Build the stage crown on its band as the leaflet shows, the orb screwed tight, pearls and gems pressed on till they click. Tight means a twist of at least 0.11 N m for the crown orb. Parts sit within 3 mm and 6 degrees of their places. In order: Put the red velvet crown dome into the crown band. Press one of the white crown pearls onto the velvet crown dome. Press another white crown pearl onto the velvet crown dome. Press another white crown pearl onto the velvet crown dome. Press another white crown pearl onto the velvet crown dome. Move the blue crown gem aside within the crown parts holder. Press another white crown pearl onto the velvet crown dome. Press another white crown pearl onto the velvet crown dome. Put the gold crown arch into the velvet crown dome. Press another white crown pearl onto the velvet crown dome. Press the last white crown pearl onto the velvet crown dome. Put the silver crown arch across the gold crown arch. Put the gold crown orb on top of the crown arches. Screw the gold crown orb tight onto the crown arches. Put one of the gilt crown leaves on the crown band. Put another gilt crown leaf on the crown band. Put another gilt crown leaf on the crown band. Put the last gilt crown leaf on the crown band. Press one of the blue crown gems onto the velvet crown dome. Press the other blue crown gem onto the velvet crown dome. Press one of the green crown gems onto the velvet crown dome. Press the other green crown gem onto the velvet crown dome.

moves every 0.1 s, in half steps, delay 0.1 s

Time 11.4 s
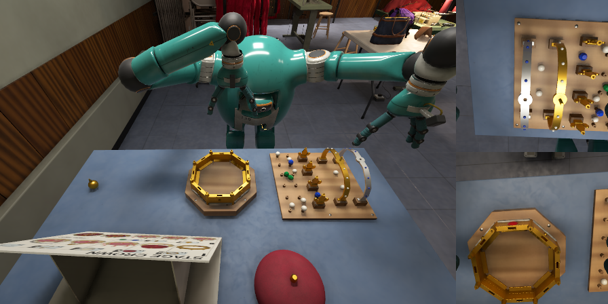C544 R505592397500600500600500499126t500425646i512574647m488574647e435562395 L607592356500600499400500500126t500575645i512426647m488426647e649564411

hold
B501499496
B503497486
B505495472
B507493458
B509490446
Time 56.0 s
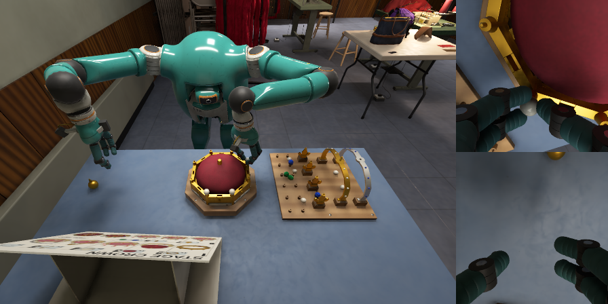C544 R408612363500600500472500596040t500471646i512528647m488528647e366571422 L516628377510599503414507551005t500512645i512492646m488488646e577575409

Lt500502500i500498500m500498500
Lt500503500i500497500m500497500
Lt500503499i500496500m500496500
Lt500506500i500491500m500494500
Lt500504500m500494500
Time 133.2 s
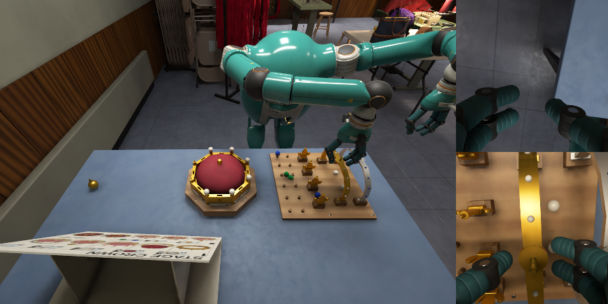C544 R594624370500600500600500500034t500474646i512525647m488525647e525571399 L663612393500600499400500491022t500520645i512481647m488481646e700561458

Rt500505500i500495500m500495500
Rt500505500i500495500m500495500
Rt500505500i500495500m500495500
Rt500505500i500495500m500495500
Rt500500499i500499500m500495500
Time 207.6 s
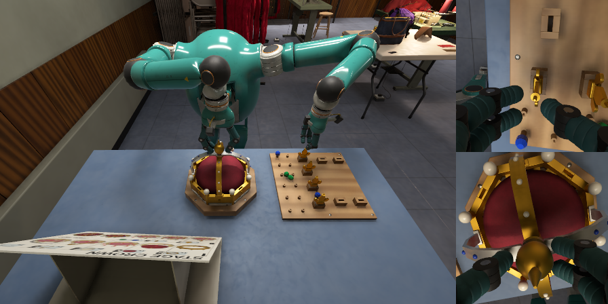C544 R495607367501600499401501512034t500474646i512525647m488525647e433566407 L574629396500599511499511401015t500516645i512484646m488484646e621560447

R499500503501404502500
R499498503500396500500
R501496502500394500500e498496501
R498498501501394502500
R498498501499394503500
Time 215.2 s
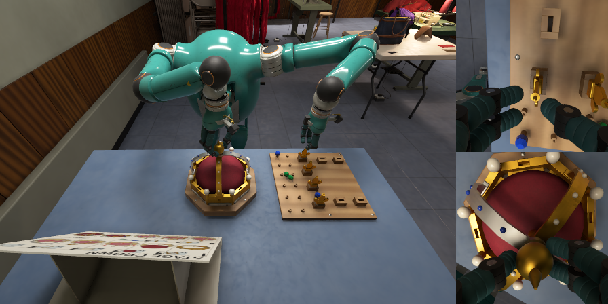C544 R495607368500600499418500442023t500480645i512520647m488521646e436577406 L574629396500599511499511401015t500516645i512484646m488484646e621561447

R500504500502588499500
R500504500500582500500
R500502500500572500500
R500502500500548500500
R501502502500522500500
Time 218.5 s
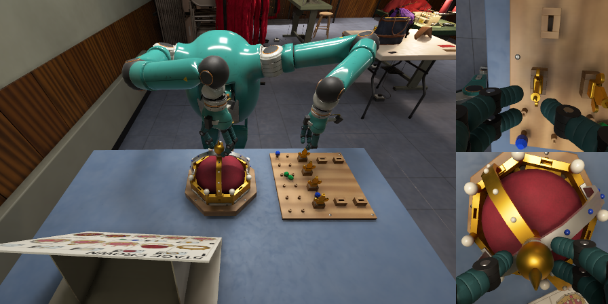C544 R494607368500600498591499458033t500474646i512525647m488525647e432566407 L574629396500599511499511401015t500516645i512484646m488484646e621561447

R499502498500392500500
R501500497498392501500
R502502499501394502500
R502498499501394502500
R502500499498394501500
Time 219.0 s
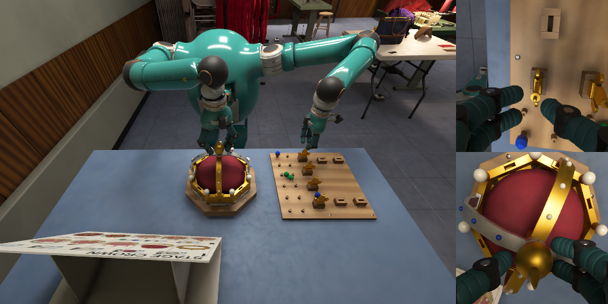C544 R494606367501600499584500554033t500474646i512525647m488525647e432566407 L574629396500599511499511401015t500516645i512484646m488484646e621560447

R499500498498394501500e500496500
R499500498501394502500
R502500499501394502500
R503504501500394500500
R502500499498394501500
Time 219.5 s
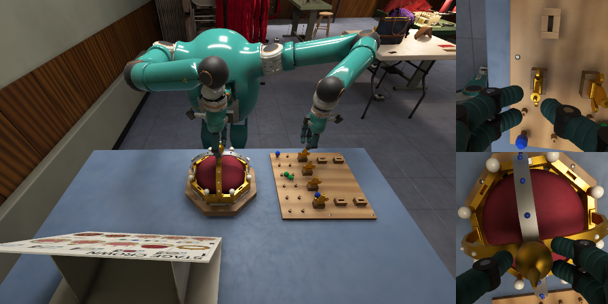C544 R494607367501600499500501600033t500474646i512525647m488525647e433567407 L574629396500599511499511401015t500516645i512484646m488484646e621560447

R500498500498398501500
R503498501501414502500
R503500501501434502500e503496501
R502500499500464500500
R500500500
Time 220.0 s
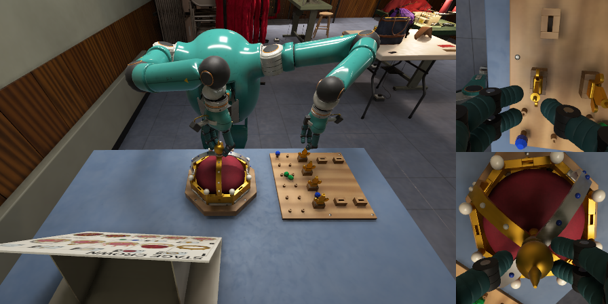C544 R495607367501600499430501571033t500474646i512525647m488525647e434567407 L574629396500599511499511401015t500516645i512484646m488484646e621560447

hold
hold
Rt500506500i500494500m500495500
hold
Rm500495500
Rt500501500i500499500m500499500
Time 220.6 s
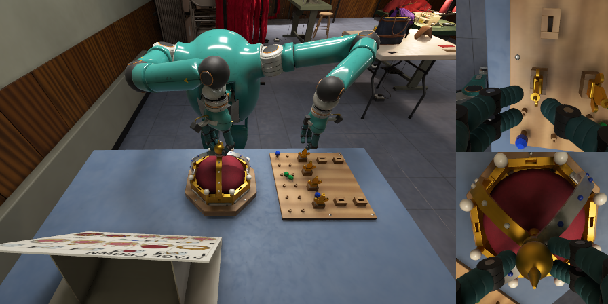C544 R495607367501600499429501570026t500478646i512521647m488521647e433567407 L574629396500599511499511401015t500516645i512484646m488484646e621560447

Rt500505498i500496498m500497499
R500502500t500509497i500493498m500494498
Rt500512496i500490497m500491497
R500502500i500491497
R500504500t500511496i500491497
hold
R500504500
hold
R500504500500506500500
R500504500500528500500
R498502501500554500500
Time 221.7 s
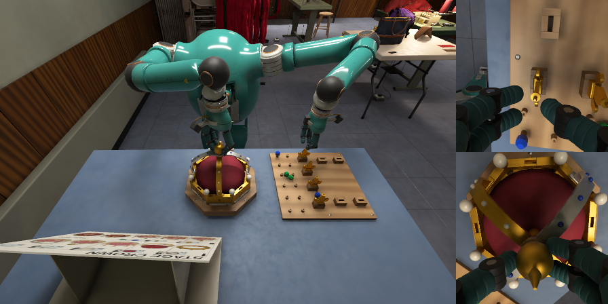C544 R495607367501600499430501571023t500480645i512520646m488520646e433568407 L574629396500599511499511401015t500516645i512484646m488484646e621560447

R498502501500574500500
R497504499502584499500
R498504501502588499500
R498502501500590500500
R500502500500590500500
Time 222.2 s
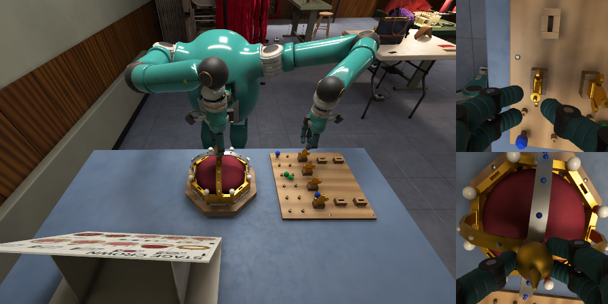C544 R494607367501600499489501599024t500480645i512520646m488520646e433568406 L574629396500599511499511401015t500516645i512484646m488484646e621560447

R498502501502590499500
R498502501502588499500
R498504501500588500500
R501502502500590500500
R498502501502590499500
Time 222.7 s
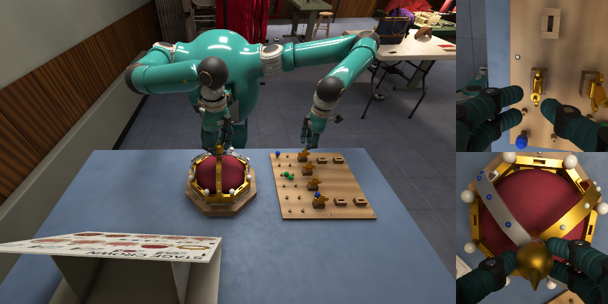C544 R494607367501600499566500575023t500480645i512520646m488520646e433569406 L574629396500599511499511401015t500516645i512484646m488484646e621560447

R498504501502588499500
R501504502500588500500
R501502502500588500500
R501504502502590499500
R501504502502590499500
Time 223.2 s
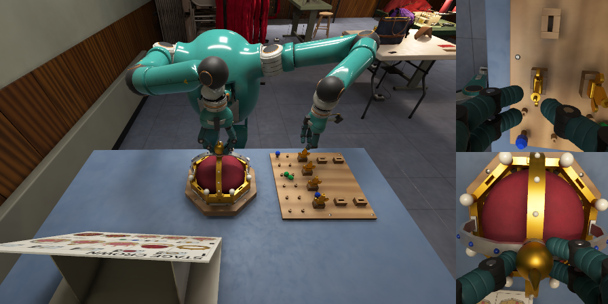C544 R494607367500600499600500501023t500480645i512520646m488520646e433570406 L574629396500599511499511401015t500516645i512484646m488484646e621560447

R501502502500588500500
R501504502500588500500
R501504502500588500500
R503502501500588500500
R503502501499588498500
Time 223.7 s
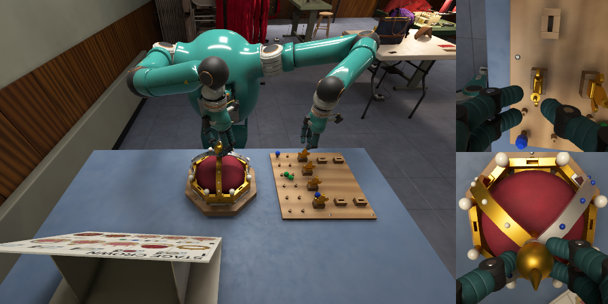C544 R494607368500600499568499426023t500480645i512520646m488520646e433572406 L574629396500599511499511401015t500516645i512484646m488484646e621560447

R502502499501588497500
R500502500502588499500
R502504499500588500500
R502504499500590500500
R502502499500590500500
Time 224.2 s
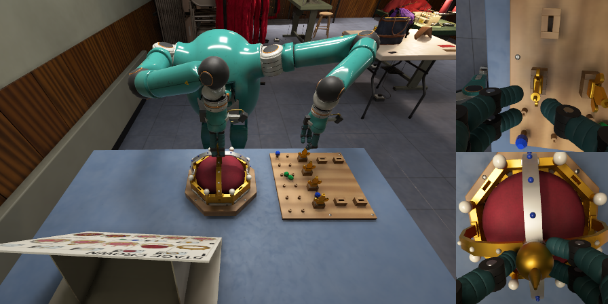C544 R494607368501600500491500400023t500480645i512520646m488520646e434573406 L574629396500599511499511401015t500516645i512484646m488484646e621560447

R502502499500588500500
R502504499500588500500
R502504499500588500500
R501504497500588500500
R499502498500590500500
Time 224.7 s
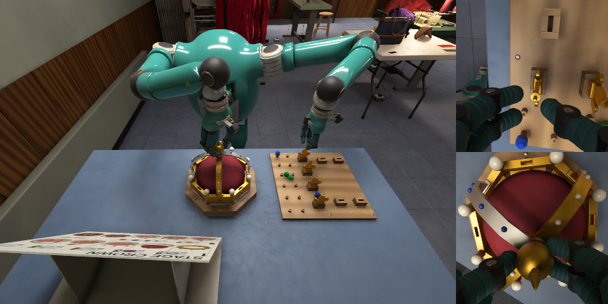C544 R495607368501600499420500440023t500480645i512520646m488520646e435575406 L574629396500599511499511401015t500516645i512484646m488484646e621560447

R499502498500588500500
R499504498500578500500
R500504500500566500500
R500504500500542500500
hold
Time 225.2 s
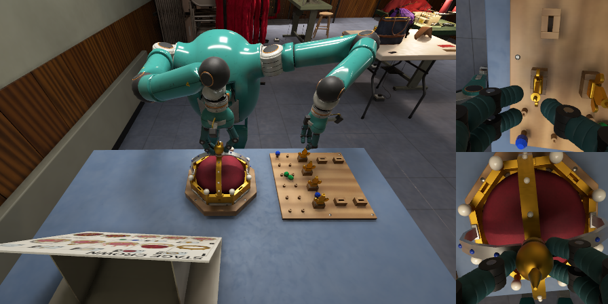C544 R495607367501600499401501511023t500480645i512520646m488520646e436576406 L574629396500599511499511401015t500516645i512484646m488484646e621560447

hold
R500500500500500500500
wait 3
Rt500510497i500492498
Rt500504499i500496499m500497499
Rt500499500i500501500m500501500
Rt500498500i500502500m500502500
Rt500497500i500503500m500503500
Rt500497500i500503500m500503500
hold
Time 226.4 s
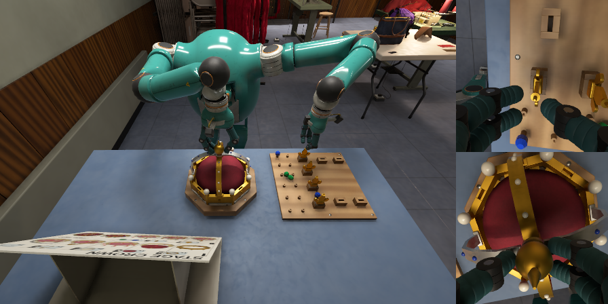C544 R495607367501600499402501518029t500477645i512523647m488523646e436577406 L574629396500599511499511401015t500516645i512484646m488484646e621560447

Rt500498500
hold
R500500500500480500500t500499500e494486501
R500502500500454500500e487468501
R501500502500426500500e484450503
R499498503500406500500e485450505
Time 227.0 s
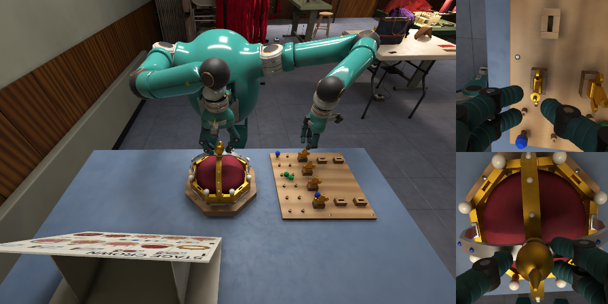C544 R495607367501600499400501494033t500474645i512525647m488524646e435573406 L574629396500599511499511401015t500516645i512484646m488484646e621560447

R498496501500398500500
R500496500500394500500
R498502501500394500500
R498500501498394501500e496498500
R498500501498394501500
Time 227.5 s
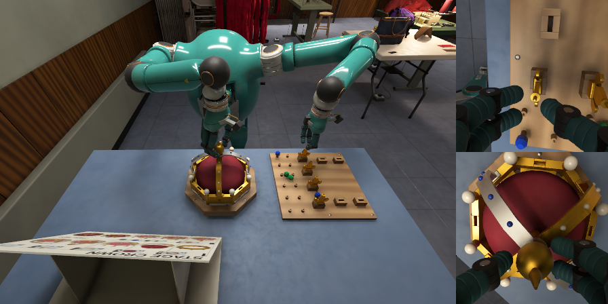C544 R494607368501600499448500414033t500474645i512525647m488524646e433568407 L574629396500599511499511401015t500516645i512484646m488484646e621560447

R498498501500394500500
R497500499501394502500
R497500499498392501500
R500500500498392501500e496500500
R497500499500394500500
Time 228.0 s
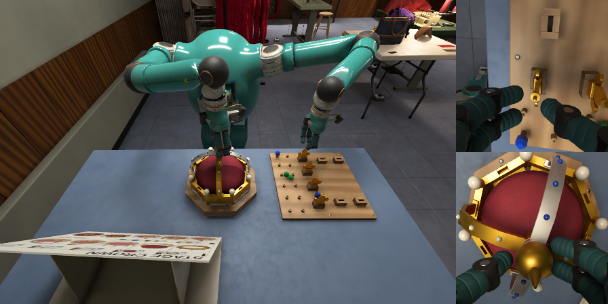C544 R494607368501600498545498411033t500474645i512525647m488524646e432568406 L574629396500599511499511401015t500516645i512484646m488484646e621560447

R499500498501394502500
R499500498499394503500e501496502
R500502500498394501500
R499500498500394500500
R499502498501394502500
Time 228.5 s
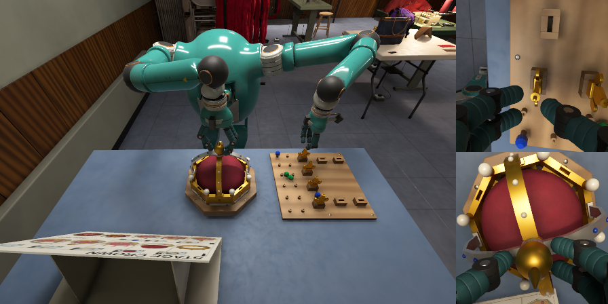C544 R494607368501600498599499489033t500474645i512525647m488524646e432568407 L574629396500599511499511401015t500516645i512484646m488484646e621560448

R501498497498394501500
R501500497498394501500e500496500
R502500499501392502500
R502500499501392502500
R502500499500394500500
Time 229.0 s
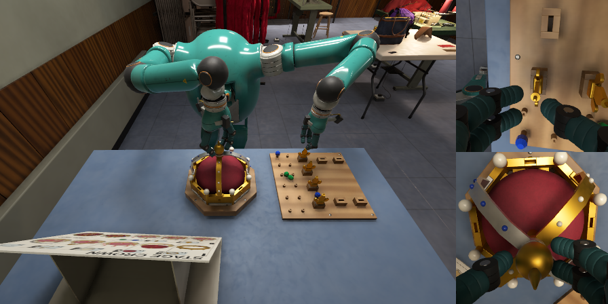C544 R494607367501600499562500578033t500474645i512525647m488524646e432568406 L574629396500599511499511401015t500516645i512484646m488484646e621560447

R502500499498394501500
R502500499498394501500e500494500
R503500501500394500500e499478503
R500498500500394500500
R500496500498406501500
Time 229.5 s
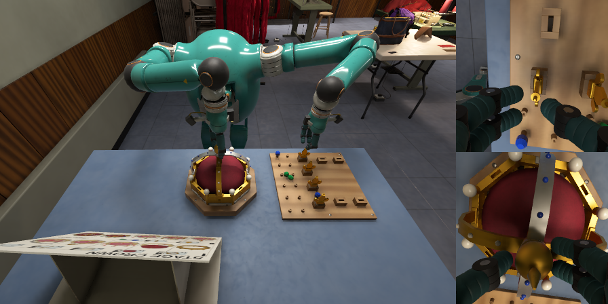C544 R494607367501600499468501595033t500474645i512525647m488524646e433567407 L574629396500599511499511401015t500516645i512484646m488484646e621560447

R501504502500424500500
R502500499500452500500
hold
hold
Rt500502500i500498500m500499500
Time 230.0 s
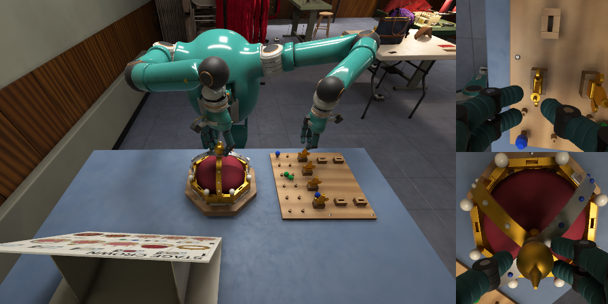C544 R494607367501600499428501570033t500474645i512525647m488524646e433567407 L574629396500599511499511401015t500516645i512484646m488484646e621560447

Rt500505500i500495500m500496500
hold
Rt500505500i500495500m500496500
Rt500501500i500499500m500500501
R500502500t500504499i500496499m500497499
Rt500508497i500493498m500494498
R500504500t500511496i500491497m500491497
hold
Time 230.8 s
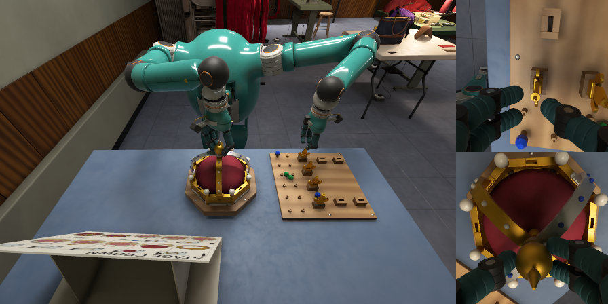C544 R494607367501600499428501570025t500479645i512520647m488521646e433567407 L574629396500599511499511401015t500516645i512484646m488484646e621560447

Rt500511497m500492498
R500504500i500491498
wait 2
R500502500500518500500
R500502500500544500500
R500502500500568500500
R500502500502582499500
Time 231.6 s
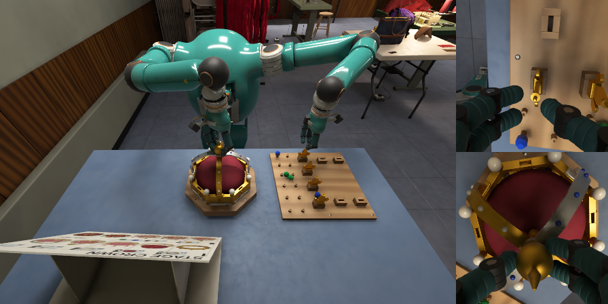C544 R494607367501600499440502580024t500480645i512520647m488521646e433567407 L574629396500599511499511401015t500516645i512484646m488484646e621560447

R498504501502588499500
R498502501502590499500
R500502500502590499500
R500502500500590500500
R498502501500590500500
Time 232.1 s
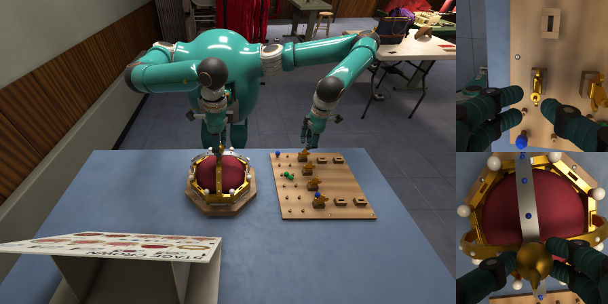C544 R494607367502600499515500599023t500480645i512520647m488521646e433568406 L574629396500599511499511401015t500516645i512484646m488484646e621560447

R498502501502590499500
R500502500502588499500
R500502500502590499500
R500504500502590499500
R501504502502590499500
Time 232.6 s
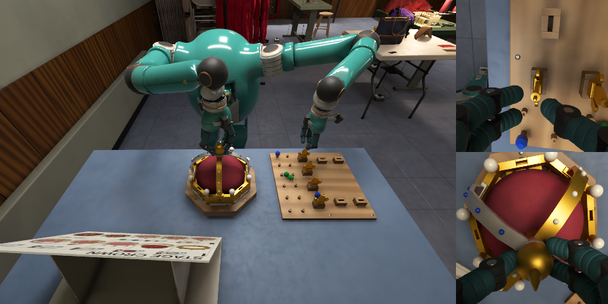C544 R494607367501600499584499555023t500480645i512520647m488521646e433569406 L574629396500599511499511401015t500516645i512484646m488484646e621560447

R501502502500590500500
R501502502500590500500
R501504502502588499500
R501504502502588499500
R501502502502590499500
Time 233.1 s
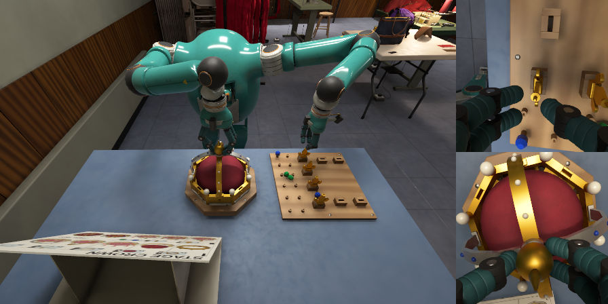C544 R494607368501600499597499475023t500480645i512520647m488521646e433570406 L574629396500599511499511401015t500516645i512484646m488484646e621560447

R501502502500590500500
R501502502500588500500
R500504500502588499500
R502504499502590499500
R502502499500590500500
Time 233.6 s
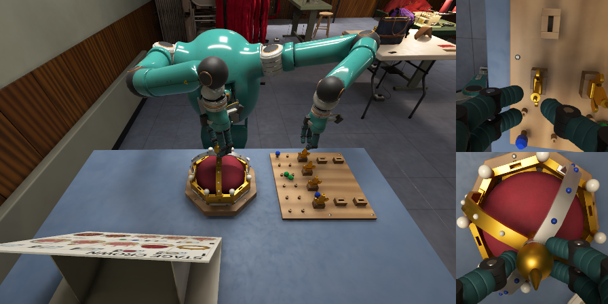C544 R494607368501600499547499411023t500480645i512520647m488521646e433572406 L574629396500599511499511401015t500516645i512484646m488484646e621560447

R500502500500590500500
R500504500500590500500
R500502500500572500500
R500500500500548500500
R500500500500500500500
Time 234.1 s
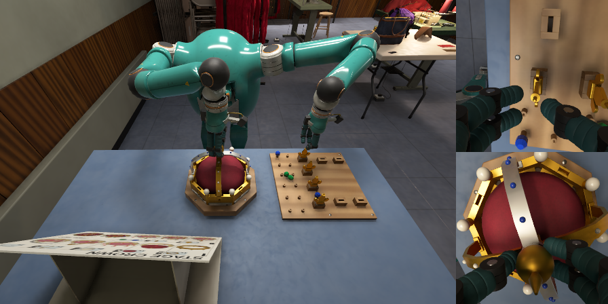C544 R495608368501600499470499404022t500480645i512518647m488521647e434573406 L574629396500599511499511401015t500516645i512484646m488484646e621560447

Rt500510496i500495498m500491497
hold
hold
hold
R498498501
R498500501500504500500
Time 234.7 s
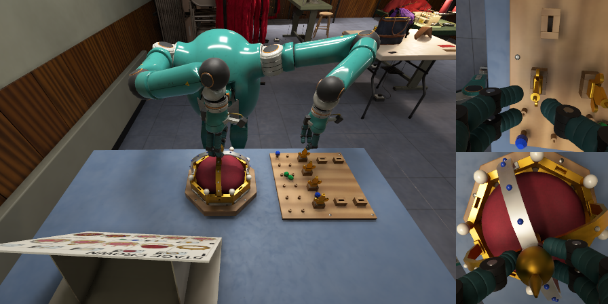C544 R495608368501600499470499405022t500481645i512518646m488521646e434573406 L574629396500599511499511401015t500516645i512484646m488484646e621560447

R500502500500508500500
R500502500500514500500
R500504500500520500500
R498504501500522500500
R498504501500522500500
